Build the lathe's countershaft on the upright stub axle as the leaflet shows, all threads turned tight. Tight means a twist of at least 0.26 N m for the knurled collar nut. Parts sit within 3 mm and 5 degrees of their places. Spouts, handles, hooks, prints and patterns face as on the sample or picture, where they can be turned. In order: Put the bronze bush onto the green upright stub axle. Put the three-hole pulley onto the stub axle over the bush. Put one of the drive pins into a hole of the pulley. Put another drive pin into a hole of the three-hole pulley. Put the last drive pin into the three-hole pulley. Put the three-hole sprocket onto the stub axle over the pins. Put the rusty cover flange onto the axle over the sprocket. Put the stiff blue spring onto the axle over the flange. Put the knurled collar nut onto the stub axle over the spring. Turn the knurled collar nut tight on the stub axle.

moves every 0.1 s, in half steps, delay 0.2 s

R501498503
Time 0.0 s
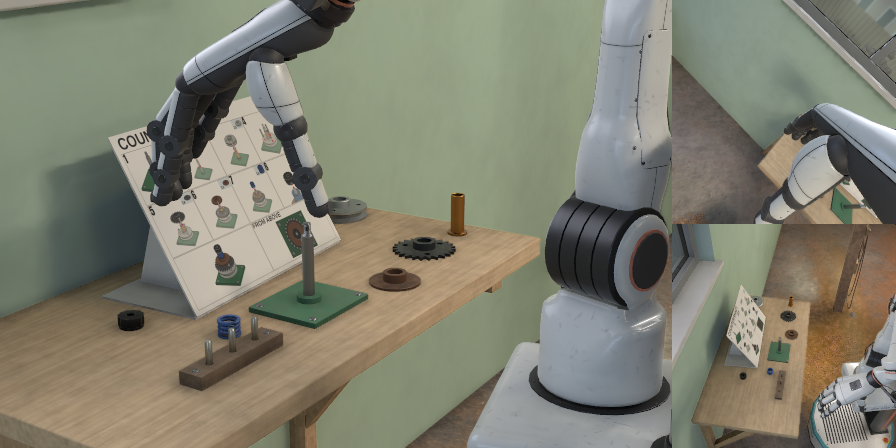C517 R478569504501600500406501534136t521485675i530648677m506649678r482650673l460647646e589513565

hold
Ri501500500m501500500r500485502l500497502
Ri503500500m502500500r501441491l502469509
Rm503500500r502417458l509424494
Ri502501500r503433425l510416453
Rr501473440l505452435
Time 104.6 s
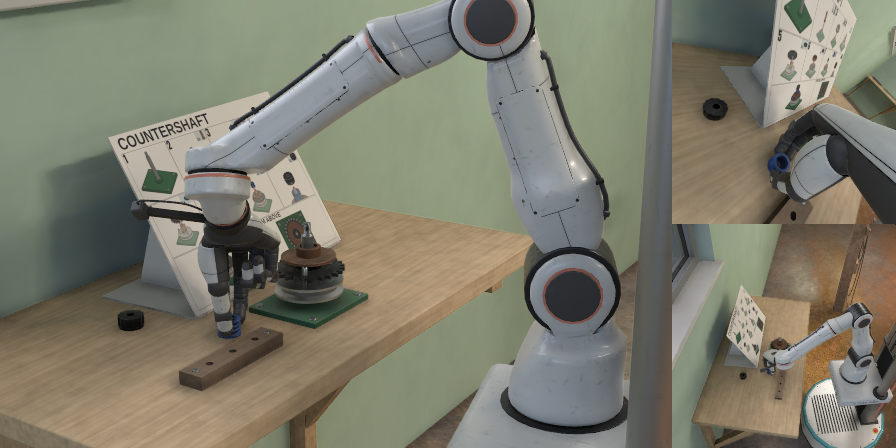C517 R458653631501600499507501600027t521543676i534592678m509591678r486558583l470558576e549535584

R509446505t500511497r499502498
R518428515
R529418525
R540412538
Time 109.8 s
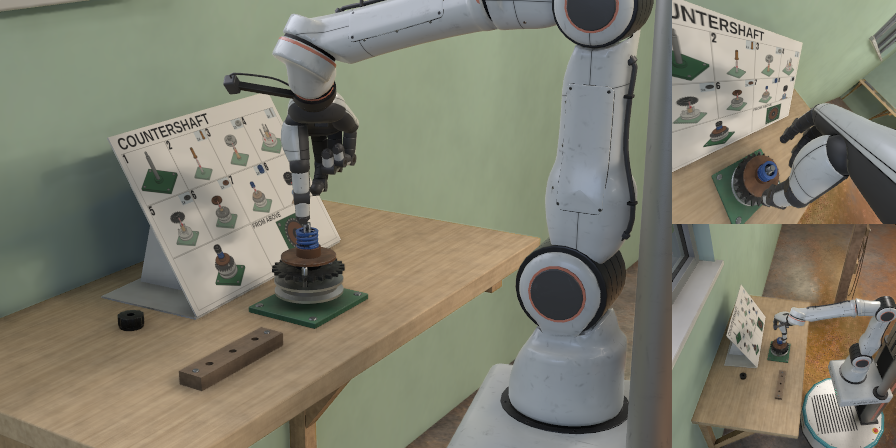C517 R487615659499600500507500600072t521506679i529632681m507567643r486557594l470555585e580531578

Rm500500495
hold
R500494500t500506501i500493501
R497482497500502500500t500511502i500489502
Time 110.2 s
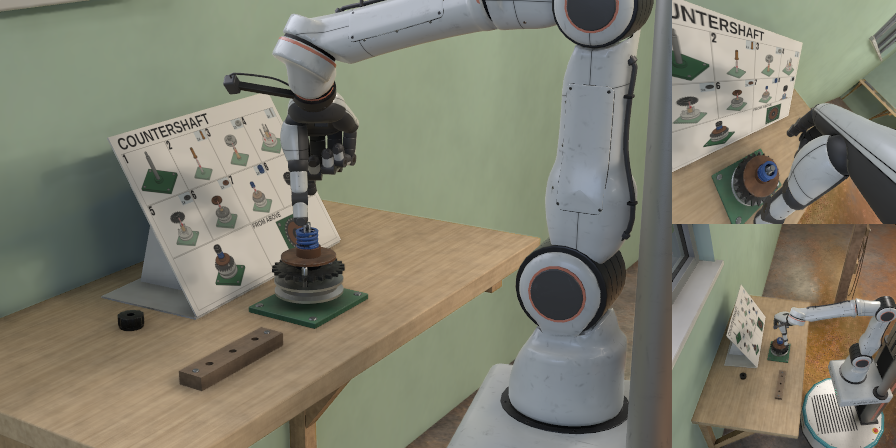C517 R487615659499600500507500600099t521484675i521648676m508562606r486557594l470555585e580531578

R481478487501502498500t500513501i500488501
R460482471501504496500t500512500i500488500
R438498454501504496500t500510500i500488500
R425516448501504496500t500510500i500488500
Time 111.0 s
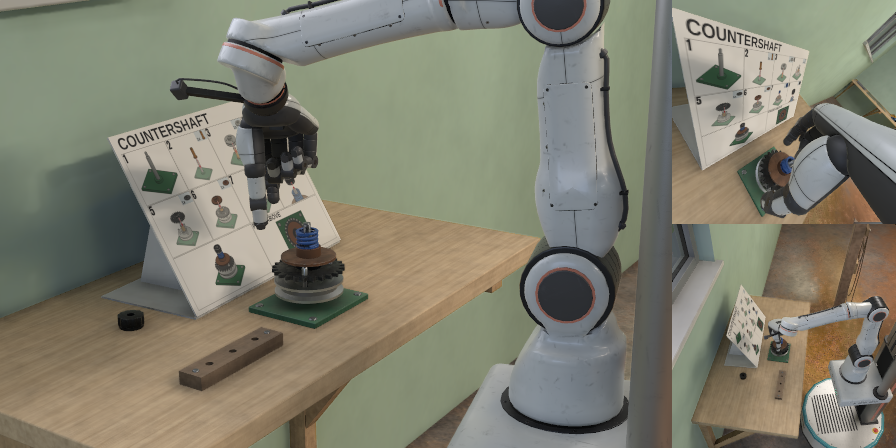C517 R468616646503600503512497599057t521511677i522618678m508562606r486557594l470555585e563532583

R413538458501506498500t500509500i500490500
R413536465501506498500t500510500i500495500
R410536468501504498500t500510500i500497500
R410534472501504498500t500502499i500495499m500500499r500500499l500500499
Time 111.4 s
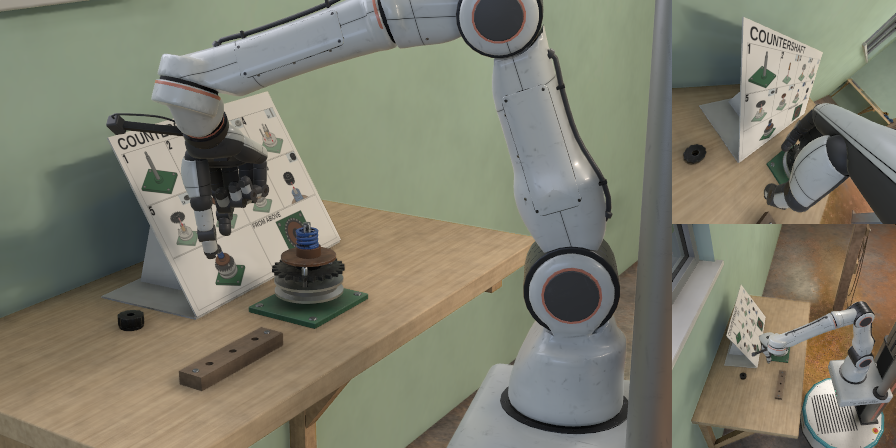C517 R450624636506600505516494598039t521523677i522604678m509562605r486557594l470555585e543537585

R409534476501504498500t500501500i499498500m500499500r500499500l501500500
R407534482501504498500t500502500
R414534497501504498500t500507499i500496499m500500499r500500498l500500499
R427532519503504499500t500501500i500499500m500501500r500501500l500500501
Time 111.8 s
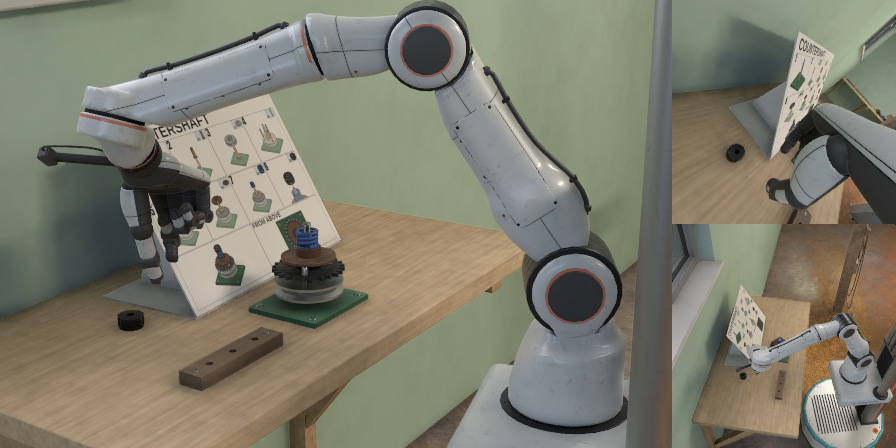C517 R430632630509599506520492598032t521528677i521601678m509561605r486557594l470555584e521550585

R457534538503504499500t500499500i500501500l500500501
R491542550t500499500r500500501
R510542542500502500500m500500501
R511532523
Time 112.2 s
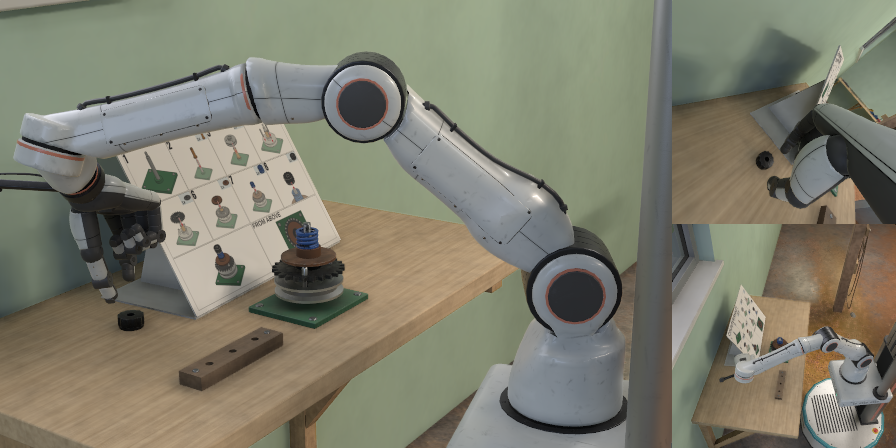C517 R417640634513599507523490597029t521531676i522601678m509562605r486557594l470555585e508562587

R506520508
hold
hold
hold
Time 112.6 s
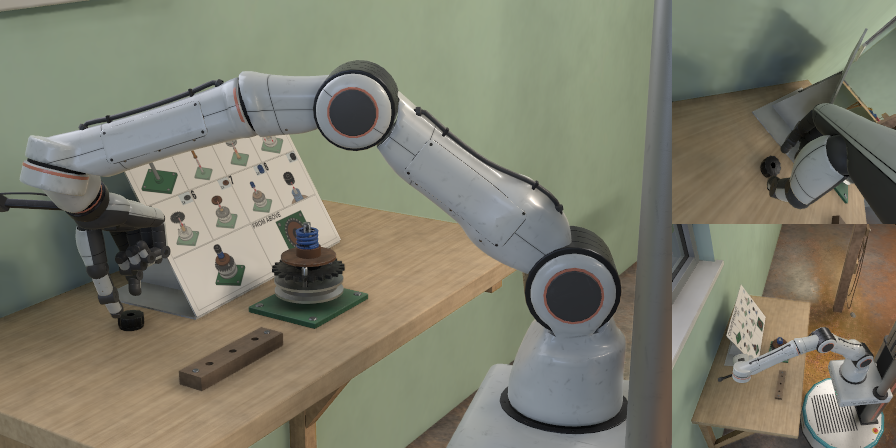C517 R418647638513599507524490597029t521532676i522602678m509562605r486557594l470555585e508563589

hold
R504508506
R506518508
R505528510
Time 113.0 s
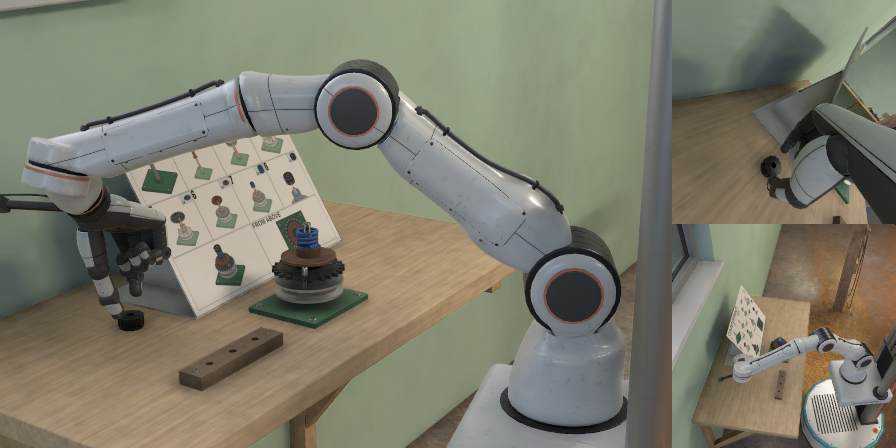C517 R418647638513599507524490597029t521532676i522602678m509562605r486557594l470555585e508563589

R504532506
R505526504
R504514501
hold
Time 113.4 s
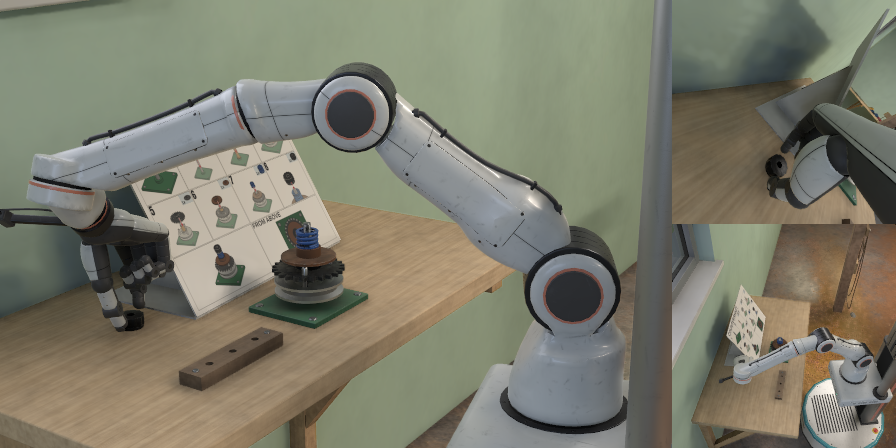C517 R419654640513599507524490597029t521532676i522602678m509562605r486557594l470555585e507564589

hold
R502502501t500503500i499496500
hold
Ri500495500
Rt500503500i500495500
Rt501504500i500495500
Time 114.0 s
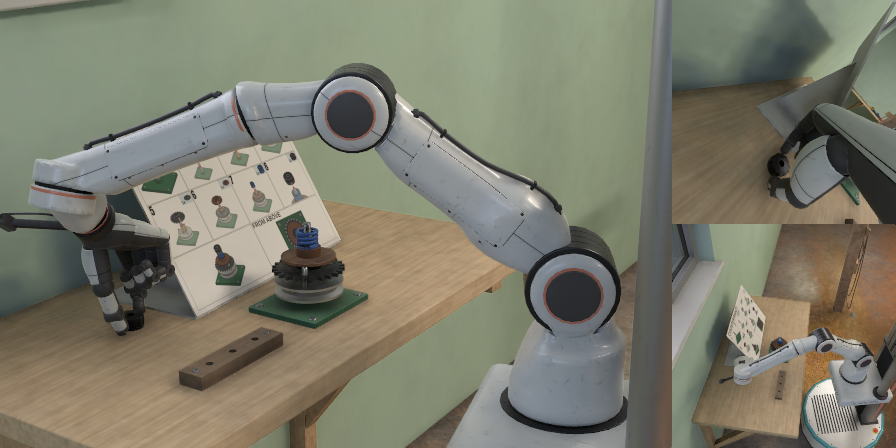C517 R419654640512599507524490597026t521533676i521599678m509562605r486557594l470555585e507564589

Ri500496500
Rt501504501
hold
Rt501502499i500496499l500500499
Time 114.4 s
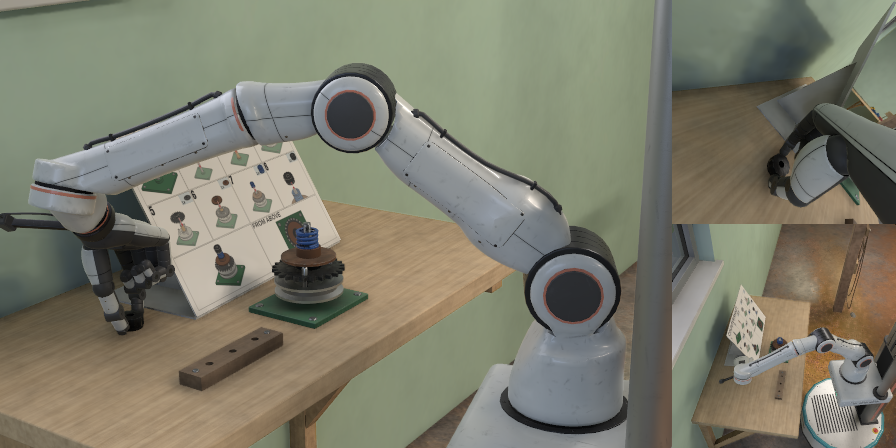C517 R419654640512599507524491597022t521535676i521595678m509562605r486557594l470555585e507564590

R504504501t501507498i501491498m500500497r500500497l500500497
Rt502513497i502486497m500499495r500500496l501500496
Rt502515497i502486497r500500496l501501496
Rt502516497m500500495r500500496l501501496
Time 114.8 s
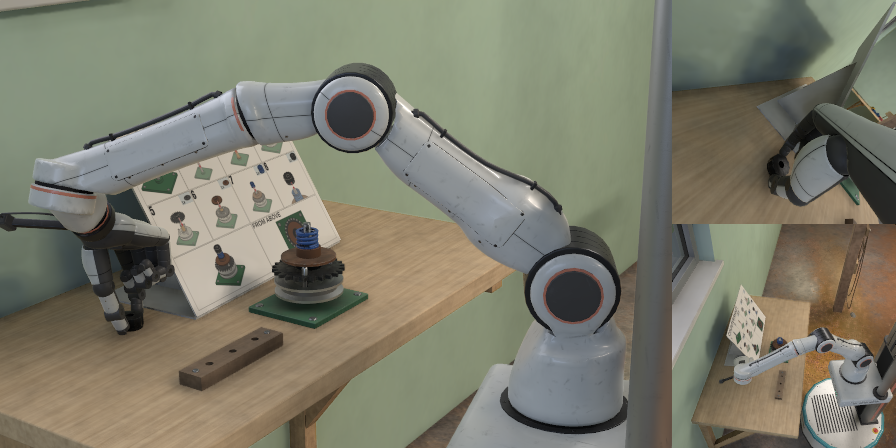C517 R419654640512599507524491597021t521535676i522593678m509562604r486557593l470556584e507564590

Ri501487497m500500495r500500496l501501496
Rm500500496r499501496l501501497
Rm500500496r499501496l500501497
R504494501502496501500i502486496m500500496r500501496l500501497
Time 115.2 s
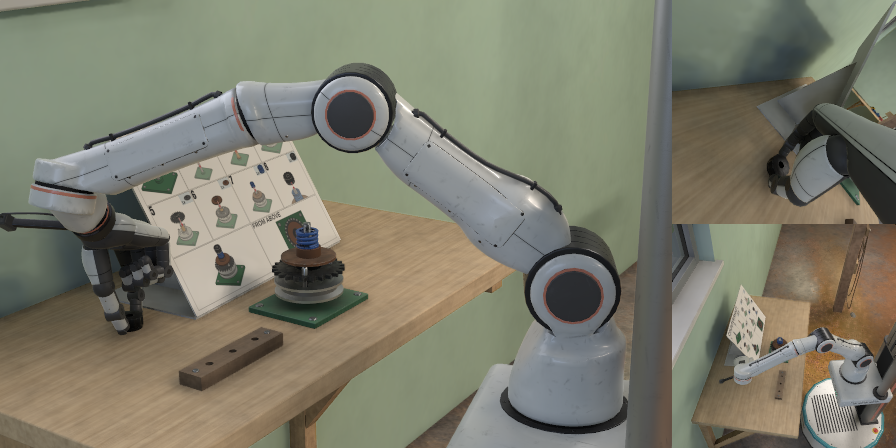C517 R419654640512599507524491597019t521536676i522591678m509561597r486557587l470557578e507564590

R504484501502492501500m500500496r500501496l500501497
R503466499502488501500t502516496m500501497l500501497
R503450499500480500500m500502498r499502498
R507438498500472500500
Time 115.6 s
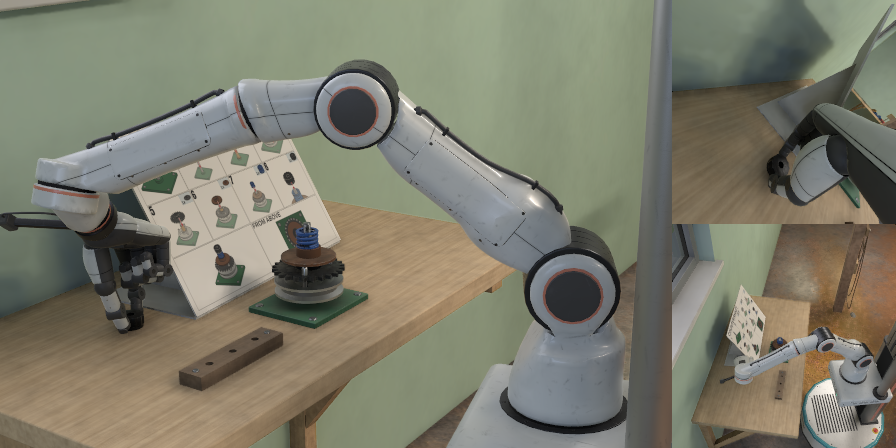C517 R419653640512599508521490597019t521536677i522591678m509561592r486558582l470558574e508562589

R509432499500466500500m500502498r499502499
R510432497500464500500
R513434498500464500500
R517432500501464503500
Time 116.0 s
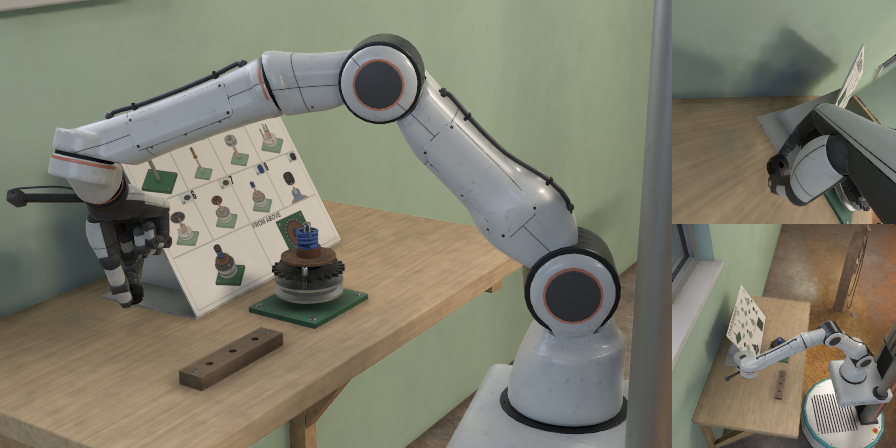C517 R419641640510599510501490599020t521536676i522592678m509564590r486560580l469559572e517553588

R522434499499464502500
R526434499499464502500
R533438497500464500500
R542446496500464500500
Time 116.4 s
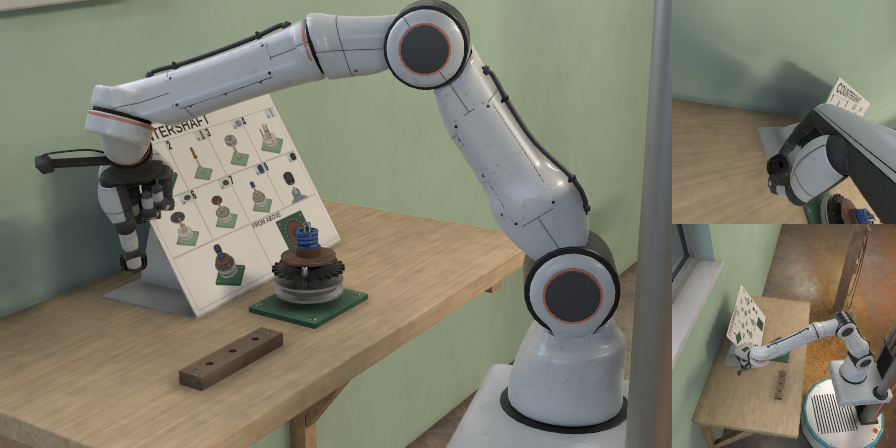C517 R422628640507599512474490596020t521536676i522592678m509564589r485560580l469559572e532543587

R548454496499464502500
R558464497499464502500
R563474495500464500500
R565484498500464500500
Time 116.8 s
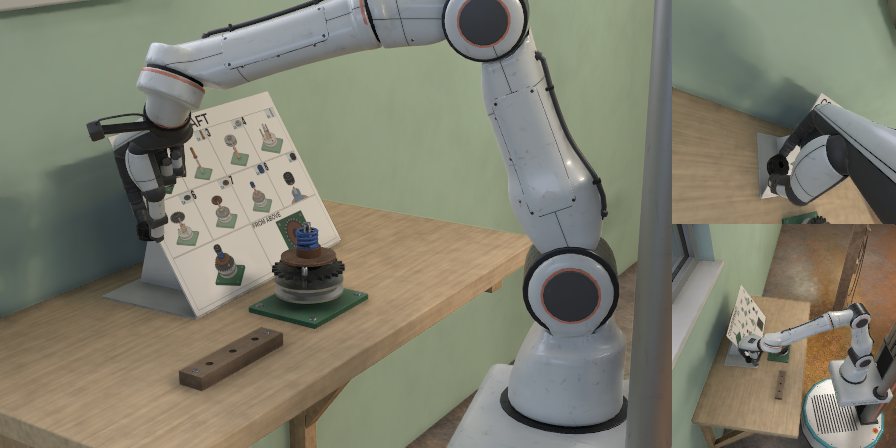C517 R430616639503599514448490585020t521536676i522592678m509564589r485560580l469559572e550535585

R568488499499464502500
R569492503498464499500
R568492507498464499500
R563492514498468499500t500516497r500501499
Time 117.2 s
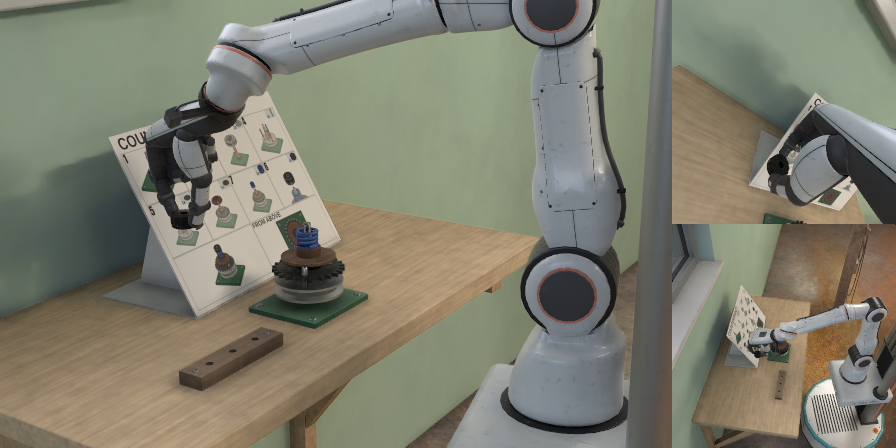C517 R444613639499599515426489567020t521536676i522592678m509564589r485560580l469559572e570531582

R556490516498470499500
R553492517499470497500
R550492520501472498500
R549494522500472500500
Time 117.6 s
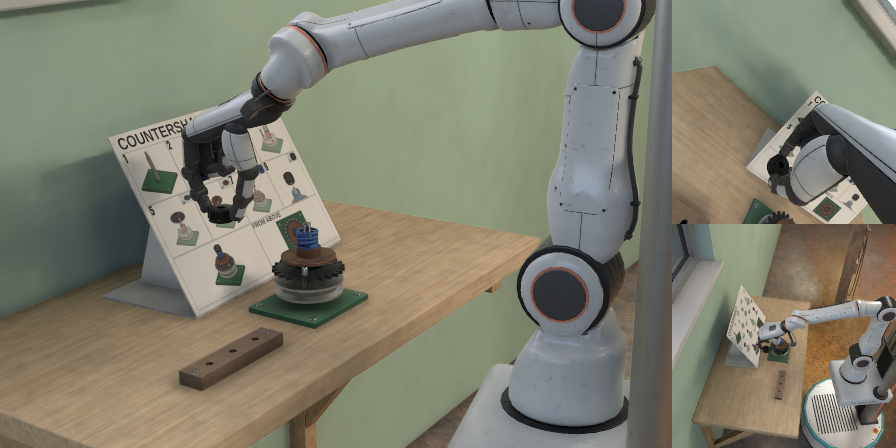C517 R458611641495599513410490543020t520536677i522592678m509564589r486561580l469559572e584531575

R547496523498472499500
R547494528499470497500
R549494530499468497500
R552496533499466497500
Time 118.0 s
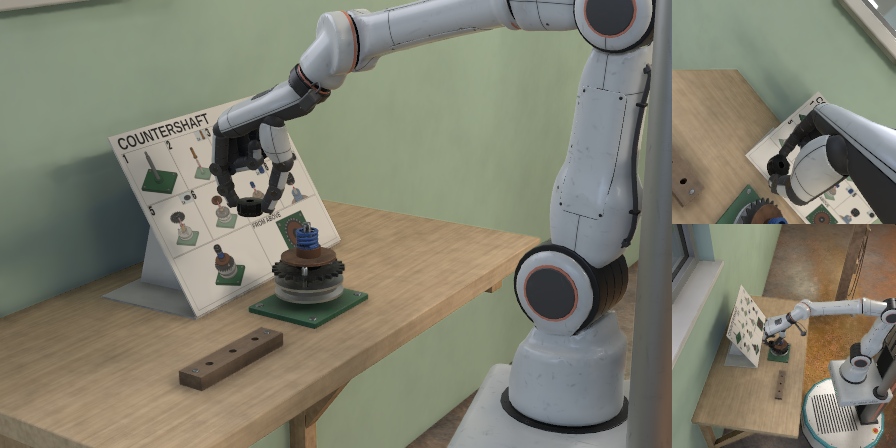C517 R467610645492599512404489526020t520536677i522592678m509564589r486561579l469559572e586532572

R553500536499464497500
R552506538499464497500
R547516534499464497500
R539528527497466497500
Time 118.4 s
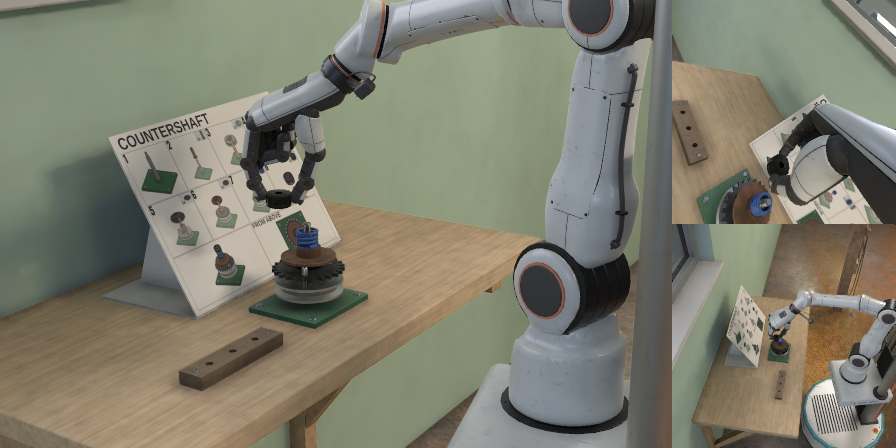C517 R479609654489599510401489497020t520536677i522592678m509564589r486561579l469559572e580531573

R527532518497474497500
R514528509497482497500
R504516501499490497500
hold
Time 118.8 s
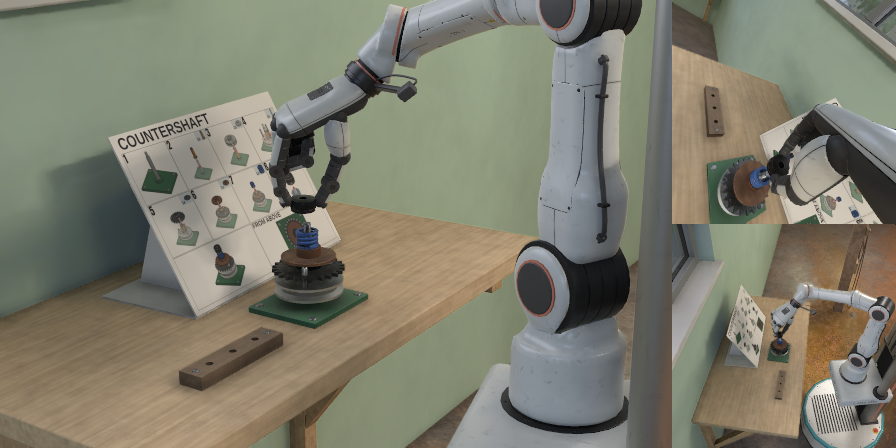C517 R486614659487599507403489477020t520536677i522592678m509564589r486561579l469559572e576531580

hold
hold
Rt502516496
hold
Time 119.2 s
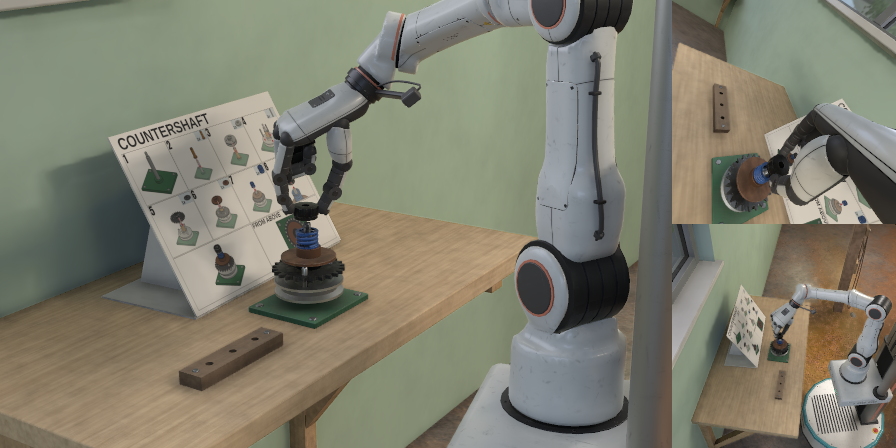C517 R486616659487599506404490472020t520536677i522592678m509564589r486561579l469559572e574531582

R501500498
hold
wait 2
R503506499501500498500
R505512498501500496500
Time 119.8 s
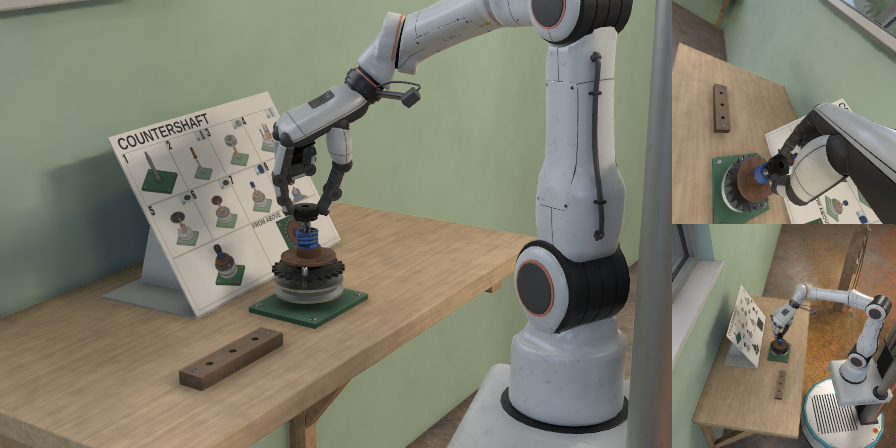C517 R486617659488599506404490472020t520536677i521592678m509564589r486561579l469559572e574531582

R503514497
R501508498
R500504500
hold
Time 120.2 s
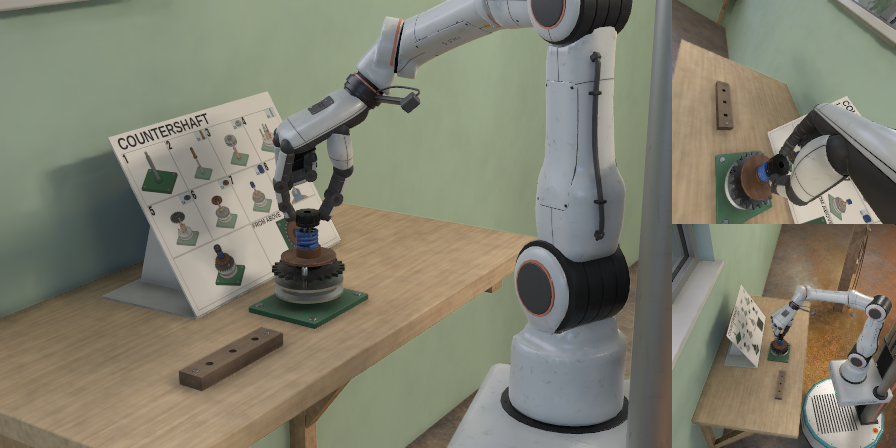C517 R487620659489599507404492472020t520537676i521592678m509564589r486561579l469559572e574531582

hold
R502500501500508500500
R502502501502516501500
R502502501502526501500
R500502500502534501500
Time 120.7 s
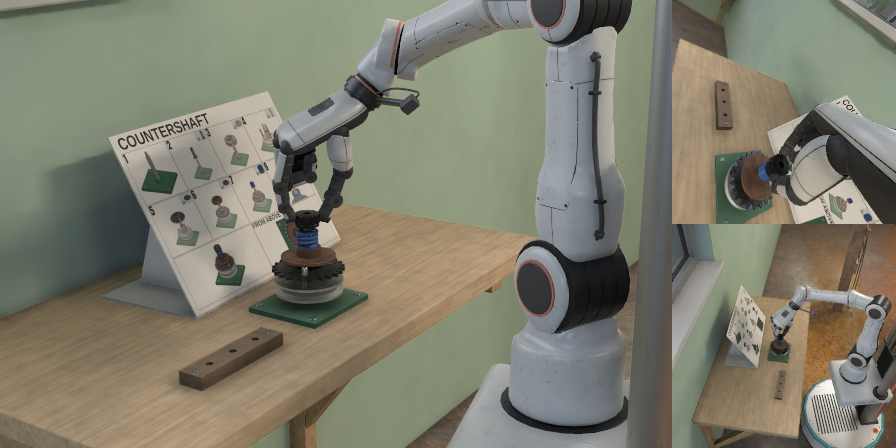C517 R487620659489599507403491476020t521537676i522592678m509564589r486561579l469559572e575531581

R500502500502536501500
R500502500500536500500
R500504500500536500500
R502502501502538501500
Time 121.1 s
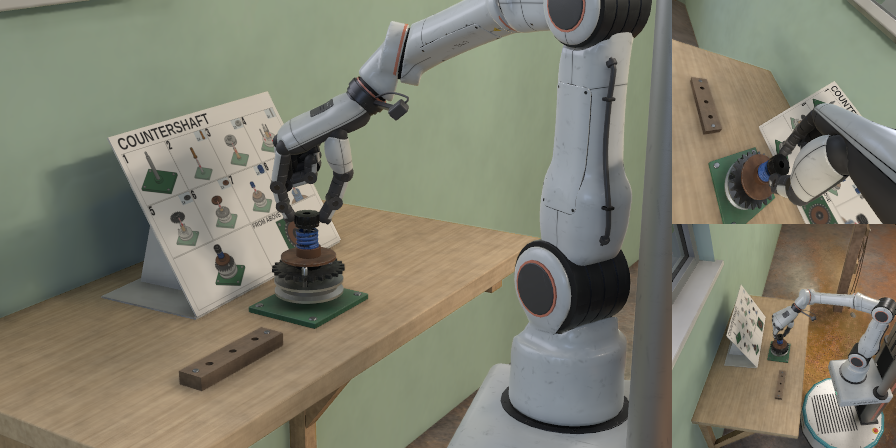C517 R487620659491599509400491500020t521537676i522592678m509564589r486561579l469559572e580531573

R500502500502538501500
R499504502503536499500t502511497i502489497
R501504503501534498500t500504499i500496499
R502502501500532500500t499500500i500501500
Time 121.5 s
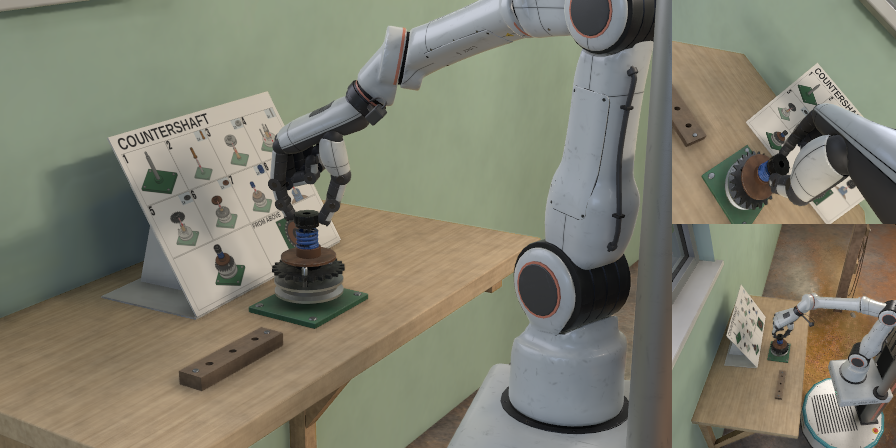C517 R487620659495599511404492528020t521537676i522592678m509564589r486561579l469559572e585532568

R500502500502524501500t500499500i500501500
R500500500503518499500t500498500i500501500
Rt500497500i500502500
Rt500495500i500507500m500499503r500499502l500499502
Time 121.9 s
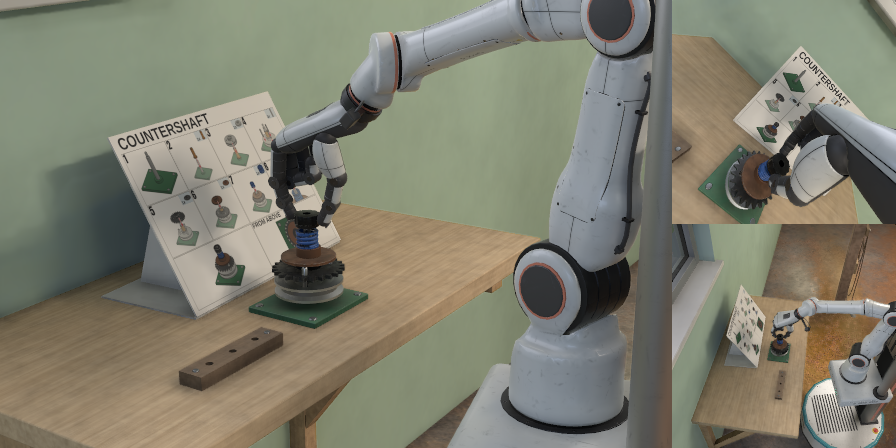C517 R487620659497599512412492546022t520536676i522594678m509564589r486561579l469559572e588533567

Rt501490500i500512500m500499508l501496504
Rt501486500i500515500m500499508r500497508l501498507
Rt501491501m500500509r500498506l501499505
Rm499499508l501500503
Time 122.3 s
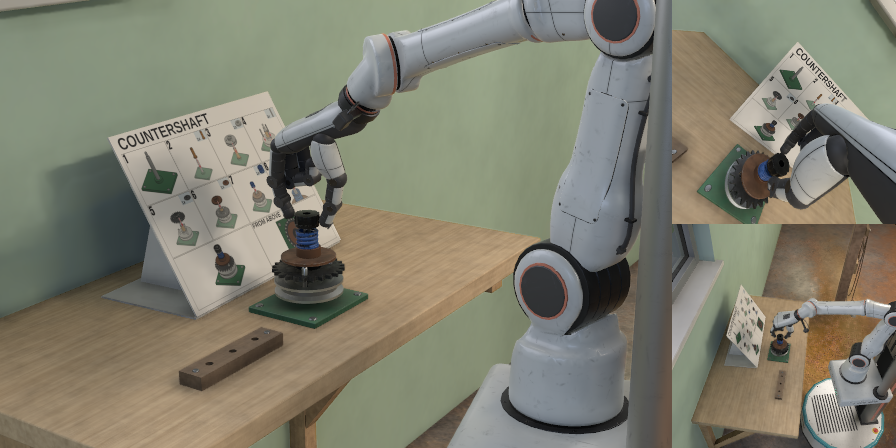C517 R487620659498599513413492550032t521530676i522602678m509563593r486560581l469557574e588533567

Ri500501500m499499507r500500503l501500502
Rl500500502
Rr500500503l500500502e499492502
R500502500r500500503l500500502e497484503
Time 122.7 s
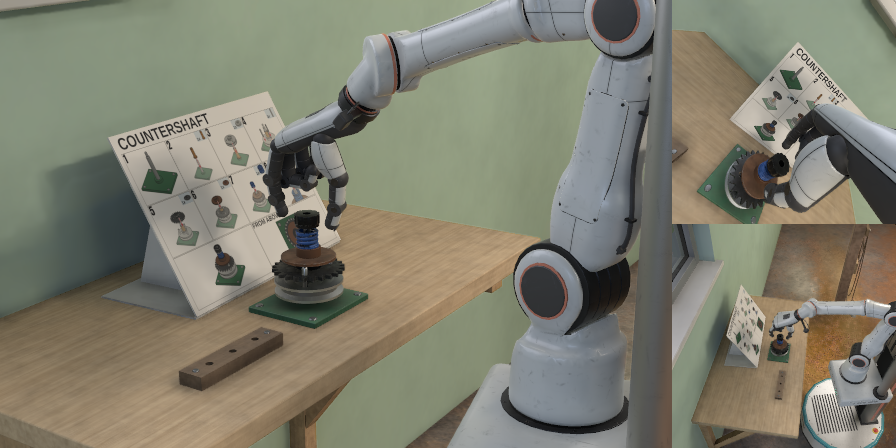C517 R487620659498599513413492549045t522520677i522612678m508562604r486558588l470556580e588533567

Rr500500503l501500503e496476505
Rr500500503e494470506
Rr500499502e493466508
Re490462509
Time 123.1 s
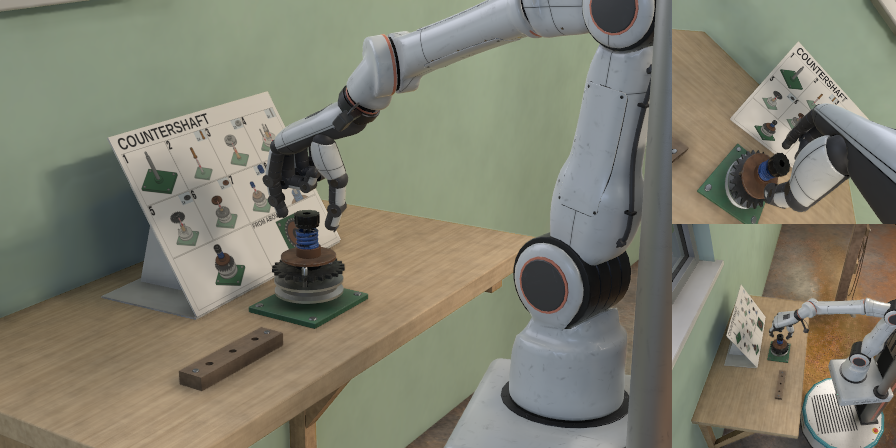C517 R487621659499599513413493549045t522520677i522612678m508562605r486558592l469556583e588530567

Re490458511
R501500503e489456513
Re489458513
Re489458513
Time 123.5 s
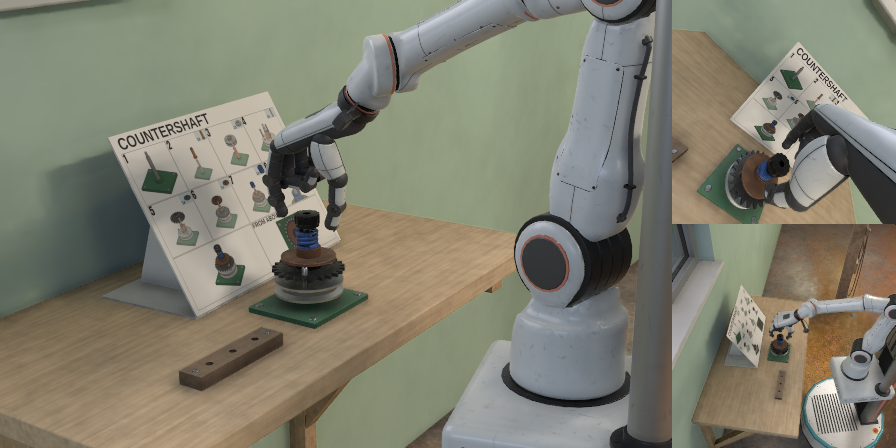C517 R487621659499599512413493549045t522520677i522612678m508562605r486557594l470556584e585519570

R501500498e489458513
Re489460513
Re490468511
R500498500e493476508
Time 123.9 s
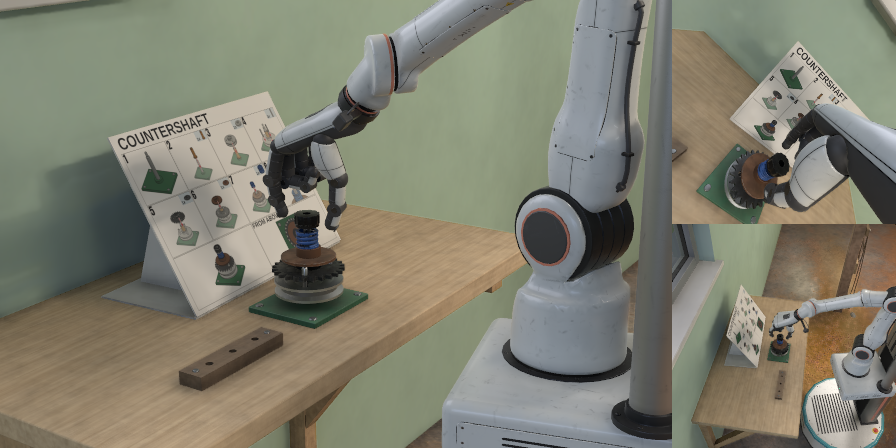C517 R487621659499599513413492549045t522520677i522612678m508562605r486557594l470556584e582510573

Re495482507
hold
hold
hold
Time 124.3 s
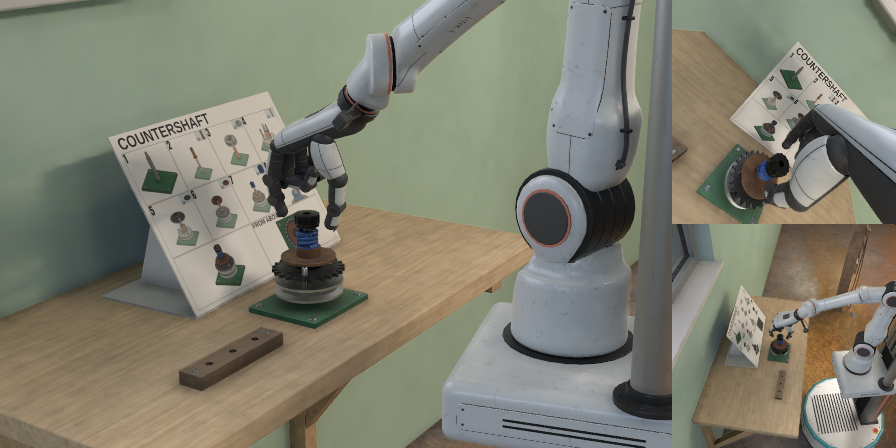C517 R487621659499599513413492549045t522520677i522612678m508562605r486557594l470556584e581506575

hold
hold
R512498502492496499500
R521498506484490498500
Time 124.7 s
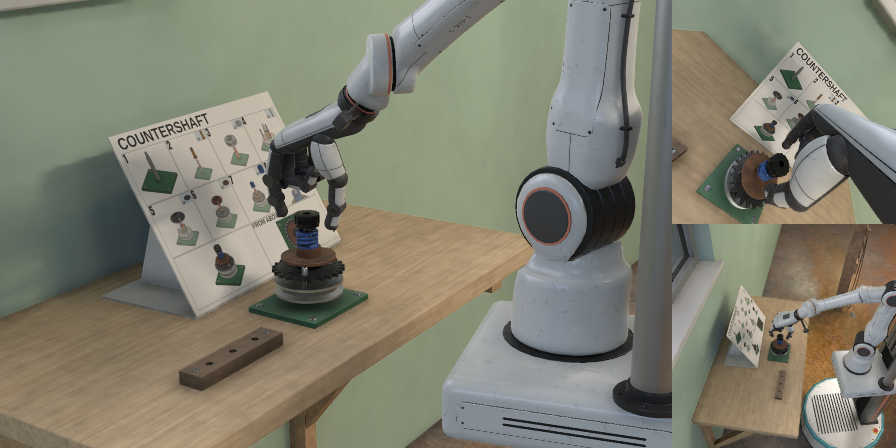C517 R487621659498599513413492549045t522520677i522612678m508562605r486557594l470556584e581507575

R525496507482488498500
R525498507484488496500
R528498506488484498500
R530500504494480498500
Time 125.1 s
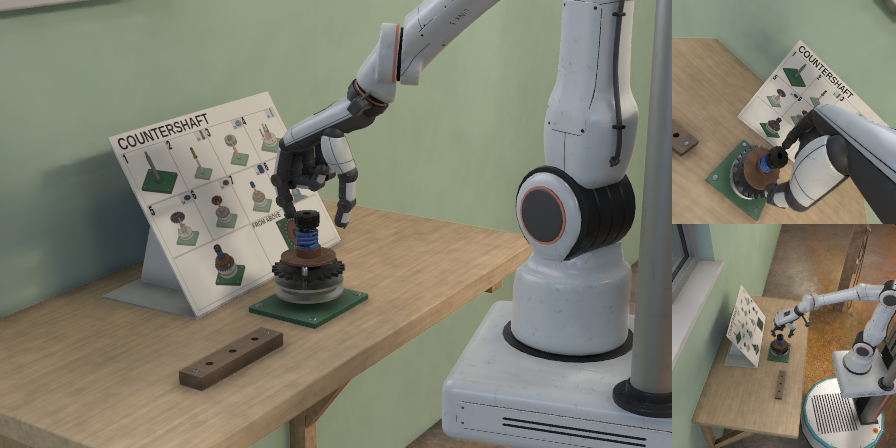C517 R491620660499600502410498544045t522520677i522612678m508562605r486557594l470556584e579506576

R538500507500478500500
R544500507500478500500i500495500
R543500492498476499500i501491500
R534502476499476497500i502490500
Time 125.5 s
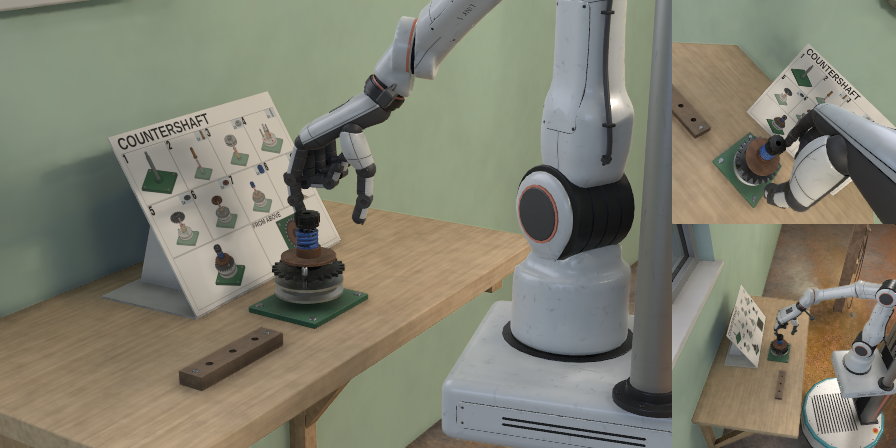C517 R499620662499600499404499528049t522520677i520619678m508562605r486557594l470556584e577506578

R517502464499476497500i504491499
R498504457496476499500
R481504465498474499500
R469502478499474497500i501506501
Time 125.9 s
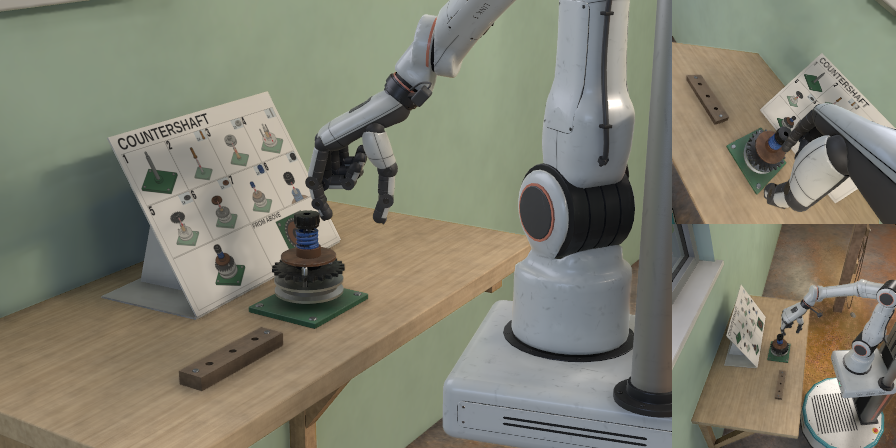C517 R504620658499600499401499514041t522520677i522604677m508562605r486557594l470556584e577506577

R461502497499476497500i500509502
R457504512498476499500t500500499i499512502
R465504532498478499500i498512501
R476502544500480500500i497511501
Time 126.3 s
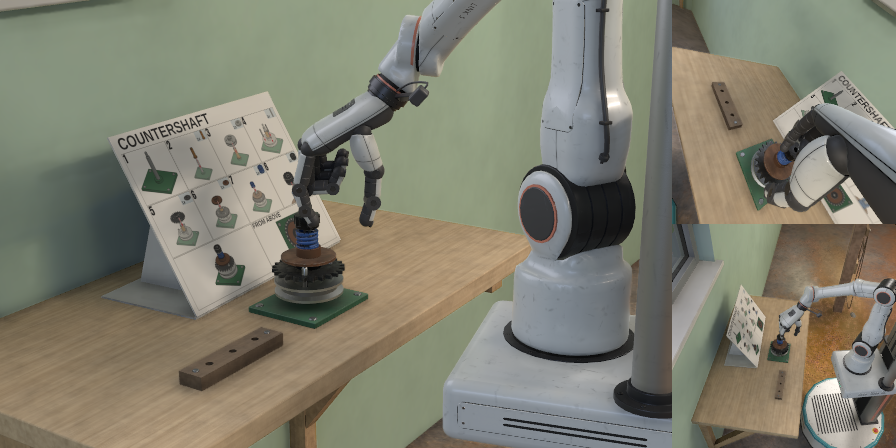C517 R496620654499600498400499492042t522521677i525606678m508562605r486557594l470556584e574506584

R488502551500480500500i497504500
R501502551500480500500i497499499
R515502546501480498500i498495499
R530500536501478498500i499493500
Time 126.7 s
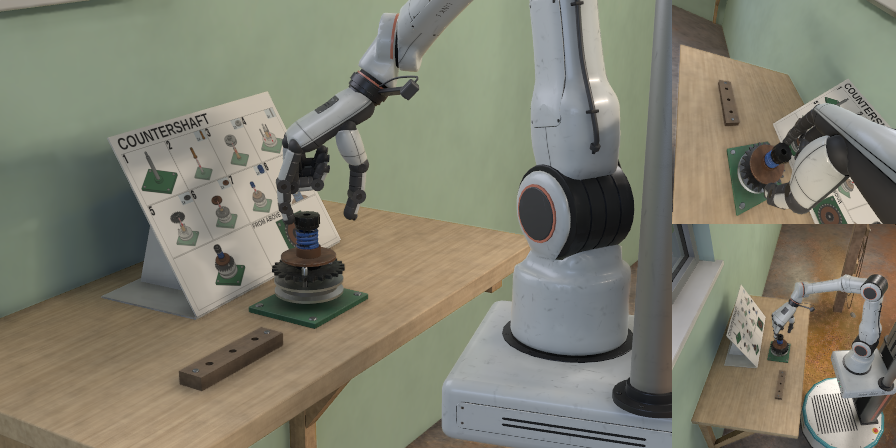C517 R493620664499600498403499476049t522521676i521620678m508562605r486557594l470556584e567508597

R538500518500478500500i500492500
R540500500500478500500i502490500
R533502478501476498500i503490500
R520502462499474497500i503495500
